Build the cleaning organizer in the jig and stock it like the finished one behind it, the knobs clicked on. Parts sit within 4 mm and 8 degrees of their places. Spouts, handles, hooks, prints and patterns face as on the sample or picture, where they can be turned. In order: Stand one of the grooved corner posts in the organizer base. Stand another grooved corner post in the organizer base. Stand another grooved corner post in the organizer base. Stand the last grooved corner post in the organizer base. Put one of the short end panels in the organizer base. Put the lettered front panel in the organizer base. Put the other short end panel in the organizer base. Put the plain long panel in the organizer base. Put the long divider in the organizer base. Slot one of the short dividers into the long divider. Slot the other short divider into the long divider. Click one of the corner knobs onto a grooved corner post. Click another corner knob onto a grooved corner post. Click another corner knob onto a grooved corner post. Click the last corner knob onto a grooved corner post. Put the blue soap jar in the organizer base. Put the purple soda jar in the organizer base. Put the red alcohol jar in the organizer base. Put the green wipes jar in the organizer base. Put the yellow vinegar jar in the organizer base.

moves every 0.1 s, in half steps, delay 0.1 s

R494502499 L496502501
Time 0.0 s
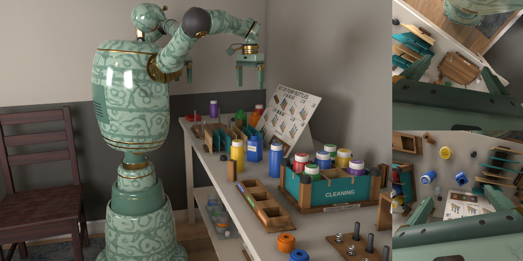C516 R552551586499600499445500583110e498488537 L482554671500600501444500583110e449486738

B499499501
L496502501 B497496505
B495492511
B492488517
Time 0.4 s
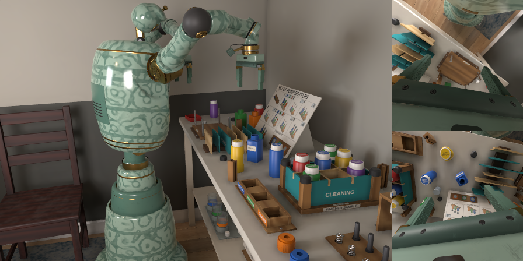C516 R552551587499600499444500583110e498488536 L482554670500600500443499582110e448486737

B490484522
B487480526
B485477530
B483474535
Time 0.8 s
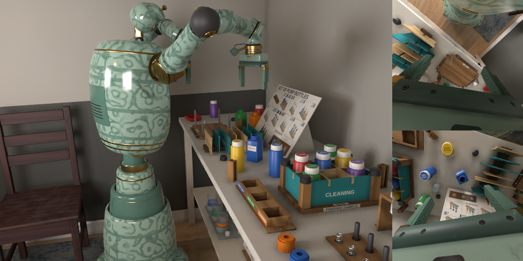C516 R555551587499600499438500579110e504488534 L480554666500600500438499578110e443486731

B482470539
B481468542
B480466544
B478465547
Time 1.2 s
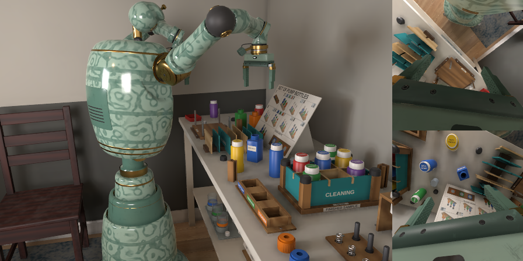C516 R561551588499600499429500571110e516488530 L477554658500600500429499571110e433486719

B477464548
B477463549
B477462549
B478463548
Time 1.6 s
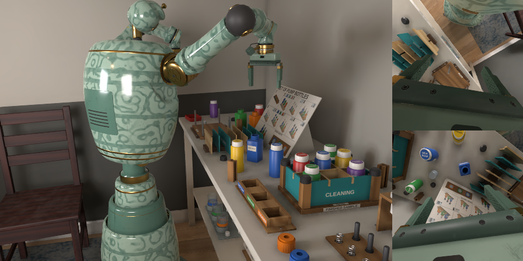C516 R568551591499600499420500560110e531488526 L474554648500600500420499560110e422486702

B478464548
B479465546
B479467544
B481470540
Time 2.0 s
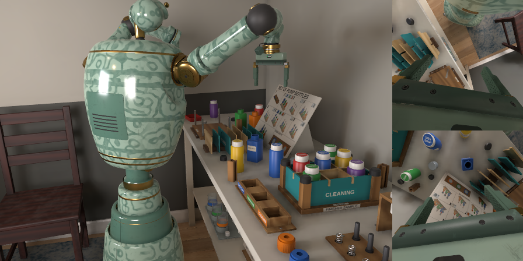C516 R574551594499600499412500548110e547488526 L474554638500600500412499548110e414486684

B483472537
B485475533
B486478528
B488482524
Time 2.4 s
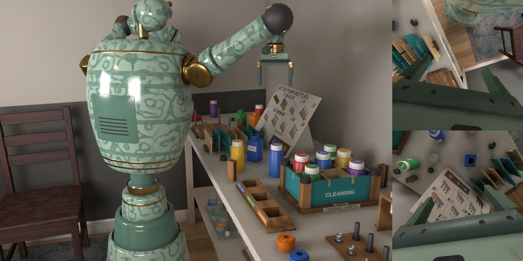C516 R579551598499600499408500539110e559488526 L474554630499600500408499538110e410486669

B490486519
B493490514
B496493509
hold
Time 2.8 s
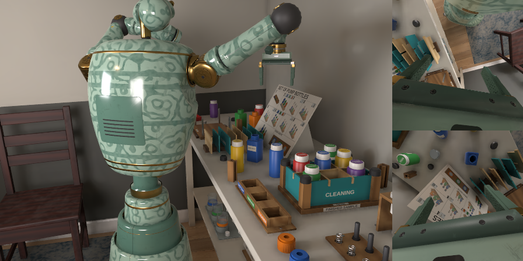C516 R580551599500600499406500534110e566488527 L474554626499600500406499534110e408486661

hold
hold
hold
hold
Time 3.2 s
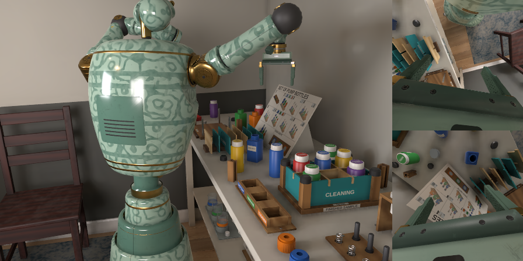C516 R581551599500600499406500534110e567488527 L475554626499600500406499533110e408486660

R499502494500498500460 L496502497
R512506488500488500460
R530508476500476500461
R556514460500456500500
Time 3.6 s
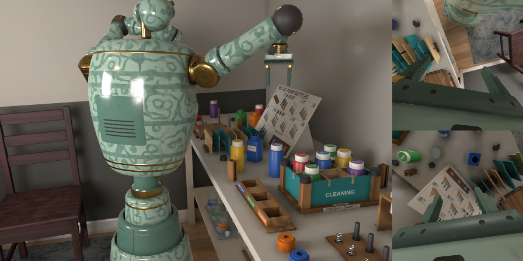C516 R583552598499600499404500528070e567489526 L475554626500600500406499533110e408486660

R581518445500440498500
R596522435500428498500
R605524430500422498500
R608526427498418498500
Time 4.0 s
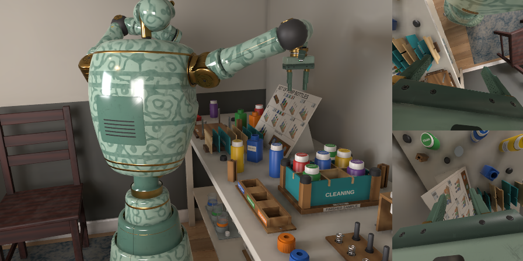C516 R599555588499600500400499491050e569500519 L475554626500600500406499533110e408486660

R608528427498418498500
R606532426498420498500
R601544430498424498500
R581570443498438498500
